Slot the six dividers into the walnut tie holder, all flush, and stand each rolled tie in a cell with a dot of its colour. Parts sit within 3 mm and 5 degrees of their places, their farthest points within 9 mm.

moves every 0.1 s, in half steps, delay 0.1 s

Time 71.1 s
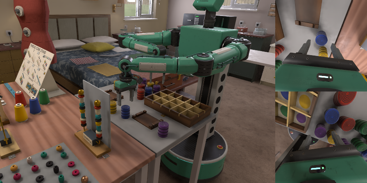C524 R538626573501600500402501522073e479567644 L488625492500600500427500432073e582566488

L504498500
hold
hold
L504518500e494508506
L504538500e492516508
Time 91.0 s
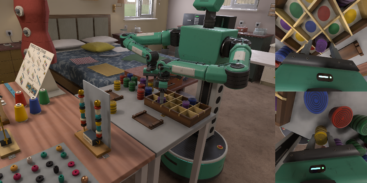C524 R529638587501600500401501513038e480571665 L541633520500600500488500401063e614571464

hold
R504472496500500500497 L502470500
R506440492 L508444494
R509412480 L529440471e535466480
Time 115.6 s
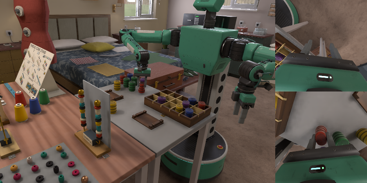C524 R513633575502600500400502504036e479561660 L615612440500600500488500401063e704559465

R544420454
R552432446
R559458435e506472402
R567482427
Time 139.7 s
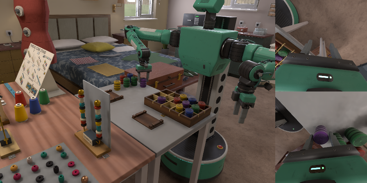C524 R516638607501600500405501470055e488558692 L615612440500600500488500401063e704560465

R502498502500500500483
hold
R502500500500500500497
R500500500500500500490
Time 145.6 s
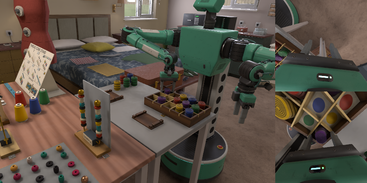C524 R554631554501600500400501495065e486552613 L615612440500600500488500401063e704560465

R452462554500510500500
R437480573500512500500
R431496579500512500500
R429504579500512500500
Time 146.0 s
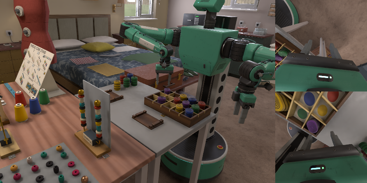C524 R545623563501600500400501502069e482546629 L615612440500600500488500401063e704559465

R429504579500512500500e491502624
R429502579500512502500
R429502579500512502500
R431504579502512500500
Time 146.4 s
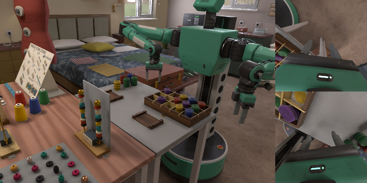C524 R530624580501600499401501511073e479547655 L615612440500600500488500401063e704560465

R429504579502512500500
R429502579500512500500
R429502579500512500500e539512612
R431502577500512502500e542510598
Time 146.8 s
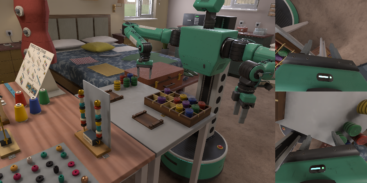C524 R515625596501600500402501519073e484551682 L615612440500600500488500401063e704560465

R437502569500512502500
R448502558502512500500
R462502544502510500500
R481500523
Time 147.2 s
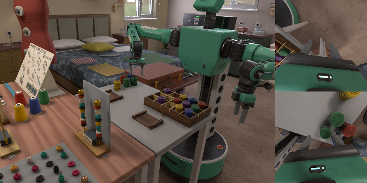C524 R501626610501600500404501528073e493554701 L615612440500600500488500401063e704560465

hold
hold
hold
hold
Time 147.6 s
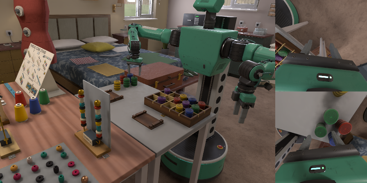C524 R498626613501600500405501530073e494555704 L615612440500600500488500401063e704560465

hold
R502498500
hold
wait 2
R502518500
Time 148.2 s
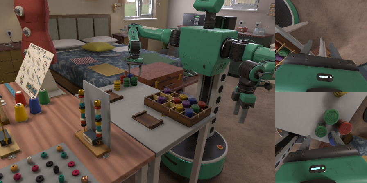C524 R499626613501600501405501530073e494555704 L615612440500600500488500401063e704560465

R502540500
R502552500
R500550502498500500482
R502534502
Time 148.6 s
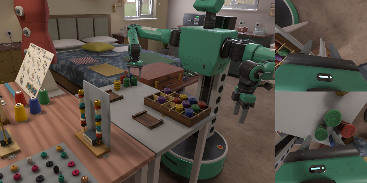C524 R499633613501600501405501530073e493556703 L615612440500600500488500401063e704560465

R502516502
R500504502
R500500502
hold
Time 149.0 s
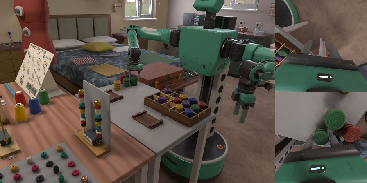C524 R499638613501600500405501530055e493558702 L615612440500600500488500401063e704560465

R502498502500500500482
hold
hold
hold
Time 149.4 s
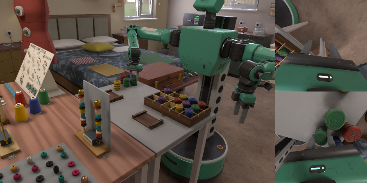C524 R499638613501600500405501530037e493558702 L615612440500600500488500401063e704560465

R502494500500500500497
R502474496e498488496
R506448490e496476492
R515426473500498500500 Le496500498
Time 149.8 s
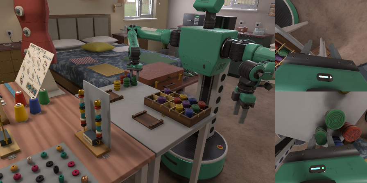C524 R499636612501600500405501530035e493557702 L615612440500600500488500401063e704560465

R524416455500496500500
R531422437500494500500
R539434424500494500500e464454409
R544462414500494500500e461458392
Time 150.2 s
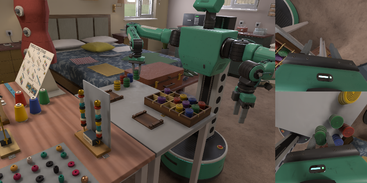C524 R503620603501600500404501528034e489551694 L615612440500600500488500401063e704560465

R548484408500494500500e463470381
R552496402500492500500e468476367
R552500402500492500500
R550500402498492500500
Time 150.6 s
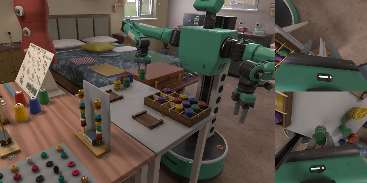C524 R513615584501600501403501523034e482543670 L615612440500600500488500401063e704560465

R550498402498494500500
R550498402498494500500e503488378
R550498404498494500500
R550498404498492500500
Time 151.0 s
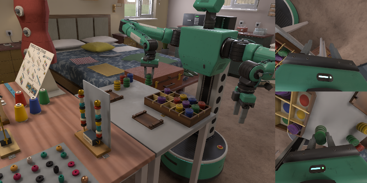C524 R523615565501600501402501519034e481541643 L615612440500600500488500401063e704560465

R550498404500492500500
R550498402500494500500e529504389
R550498402498494500500e537502392
R550498404498492500500e542504398
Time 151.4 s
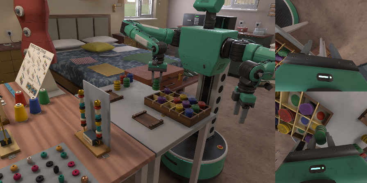C524 R535615541501600501401501513034e486541618 L615612440500600500488500401063e704560465

R550498404498492500500e546508402
R548500406498494500500e550512406
R544504412498494500500e550514416
R537506428498494500500
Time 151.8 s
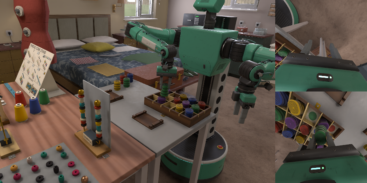C524 R546615521501600501400501508034e496542597 L615612440500600500488500401063e704560465

R526506449498494500500
R513502475
R504500494
hold
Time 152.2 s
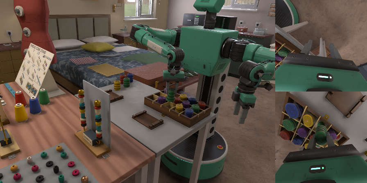C524 R552617509501600501400501504034e503545586 L615612440500600500488500401063e704560465

hold
hold
hold
R498498504
hold
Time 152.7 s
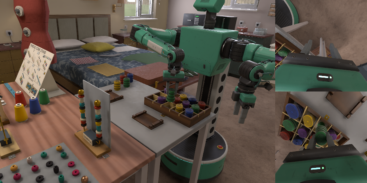C524 R552617509501600500400501504034e503545586 L615612440500600500488500401063e704560465

hold
hold
R502516504
R502536504
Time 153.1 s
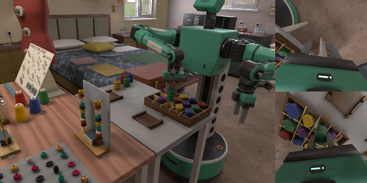C524 R552617509501600500400501504034e503545587 L615612440500600500488500401063e704560465

R500552502
R500558502e505530488
R500554502
R500542504
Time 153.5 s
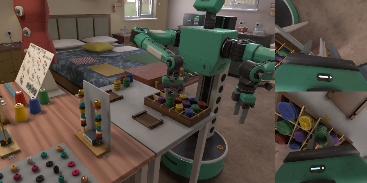C524 R552627509501600501400501504034e503550585 L615612440500600500488500401063e704560465

R500524502
R500512504500500500529
R500504502
hold
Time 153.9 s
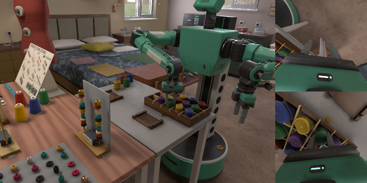C524 R552634509501600501400501504036e503554585 L615612440500600500488500401063e704560465

hold
hold
hold
R500470504
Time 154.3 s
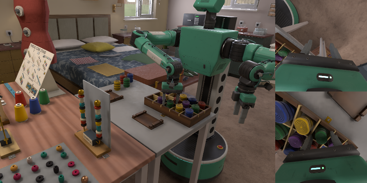C524 R552634509501600501400501504063e503554585 L615612440500600500488500401063e704560465

R496446510498500500510
R477444535e477466533
R459460562e460470558
R445478580e451484574
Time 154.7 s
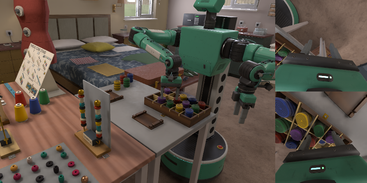C524 R549625513501600500400501504073e501549588 L615612440500600500488500401063e704560465

R442494589e450490584
R440502591502500500500
R440502591
R440502591
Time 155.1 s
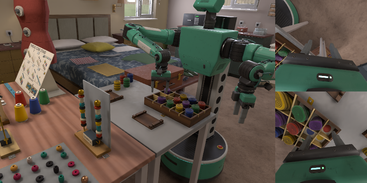C524 R536624531501600500400501504073e490546606 L615612440500600500488500401063e704560465

R438502591e466500598
R440502589e472498599
R440500589e478498601
R440500591e483502607
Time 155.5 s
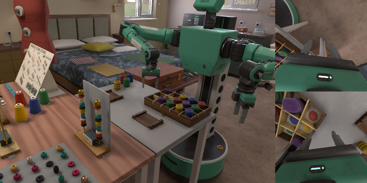C524 R523624550501600500400501504073e482546628 L615612440500600500488500401063e704560465

R440500593e489504609
R440502591e495504608
R440502591e502504604
R438502591
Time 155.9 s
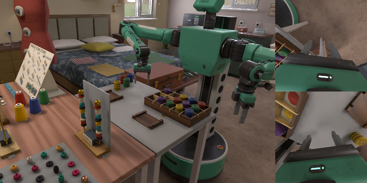C524 R510625568501600500400501504073e479546651 L615612440500600500488500401063e704560465

R440502591
R440502591
R440502591e524510599
R442502587500500500500e528512591
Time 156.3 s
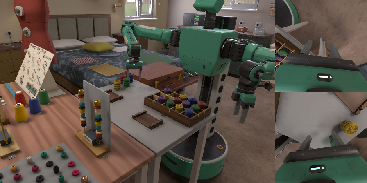C524 R496626587501600500400501504073e482549674 L615612440500600500488500401063e704560465

R445502580e529514579
R457502566e527508565
R468500549e520508541
R483498527
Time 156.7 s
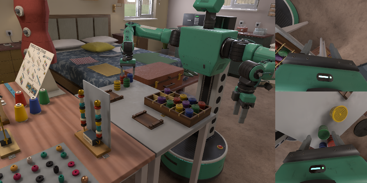C524 R486626602501600500400501504073e488551692 L615612440500600500488500401063e704560465

hold
hold
hold
hold
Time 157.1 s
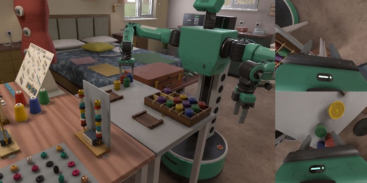C524 R484626604501600500400501504073e490552696 L615612440500600500488500401063e704560465

hold
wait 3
R502518502
R502538502
R502552502
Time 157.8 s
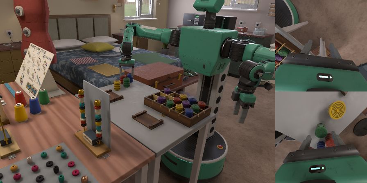C524 R485629605501600500400501504073e489552695 L615612440500600500488500401063e704560465

R502550502500500500482
R502534502
R502516502
hold
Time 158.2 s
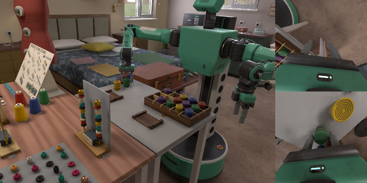C524 R485637605501600500400501504055e488555694 L615612440500600500488500401063e704560465

hold
R500498500500500500482
hold
R500498502500500500497
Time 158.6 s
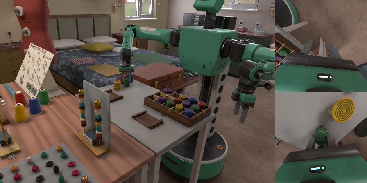C524 R485638605501600500400501504038e488556693 L615612440500600500488500401063e704560465

R502500502500500500490
R502496500
R504474498500500500507
R510448494e500480498
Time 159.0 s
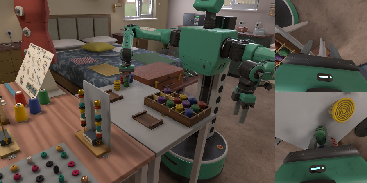C524 R485637604501600501400501504028e488556693 L615612440500600500488500401063e704560465

R525428483e498472492 Le496502498
R539416470e493466480
R552420460e486470465
R564432451500500500497e482468451
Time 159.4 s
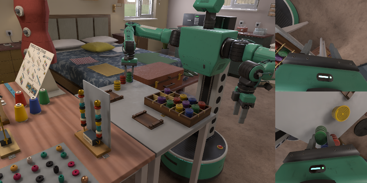C524 R490622600501600500400501504036e488551692 L615612440500600500488500401063e704560465

R576462445500500498496e477472433
R583484436e474478415
R585494432500500500503e474478405
R587498432e478480397
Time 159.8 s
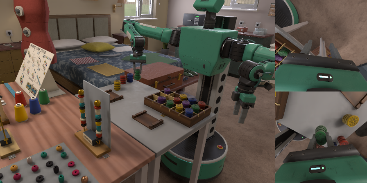C524 R504615589501600500400501504032e484545678 L615612440500600500488500401063e704560465

R585498434e485480391
R585498436
R585498436
R585498434
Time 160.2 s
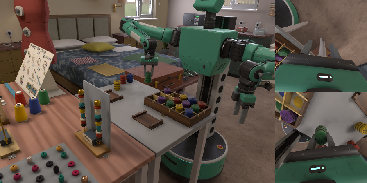C524 R525615573501600501400501504035e481540655 L615612440500600500488500401063e704560465

R585498434e511486383
R585498434
R585498436
R585500436
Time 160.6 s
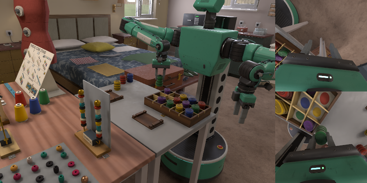C524 R543615559501600501400501504035e483538630 L615612440500600500488500401063e704560465

R581502438e537498394
R578504441e544496400
R564506451e537504420
R545506468
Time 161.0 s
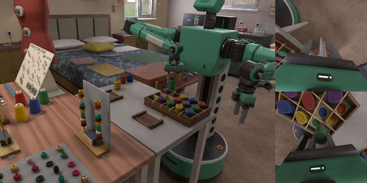C524 R559615547501600501400501504035e492537607 L615612440500600500488500401063e704560465

R523504485
hold
hold
hold
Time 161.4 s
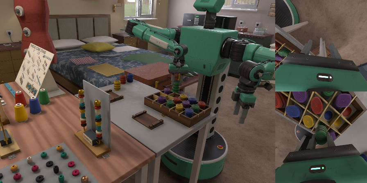C524 R565617542501600501400501504035e495538600 L615612440500600500488500401063e704560465

hold
hold
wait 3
R500516504
R502536504
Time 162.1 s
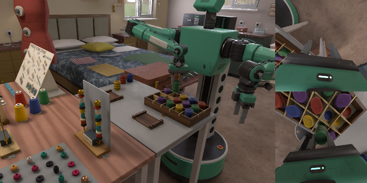C524 R565617542501600500400501504035e495538600 L615612440500600500488500401063e704560465

R502554504
R500560504
R500552504
R500540504e504520490
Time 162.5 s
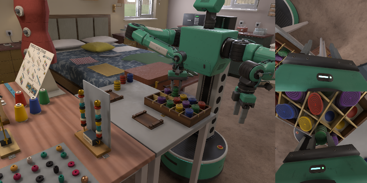C524 R565627542502600501400501504035e495544598 L615612440500600500488500401063e704560465

R502526502
R500512502498500502528
R500504502
R500500502500500500500
